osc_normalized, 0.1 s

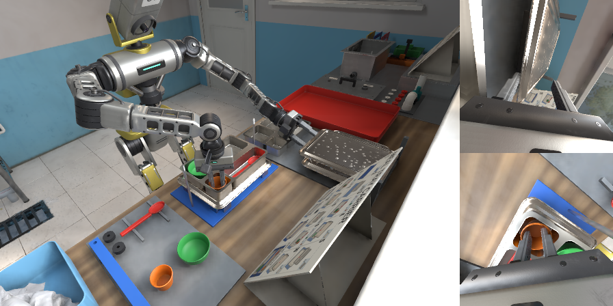R 533 -98 895, 0 0 -100, -68 -74 0, 21. L 628 303 885, 94 3 -34, 34 1 94, 64. Base. Camera 981 -453 1448, -58 54 -61, 72 69 -7

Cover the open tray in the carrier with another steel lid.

[0.000, 0.000, 0.000, 0.000, 0.000, 0.000, 0.80, -0.014, 0.002, 0.023, 0.006, -0.073, 0.000, -0.16, 0.000, 0.000, 0.000]
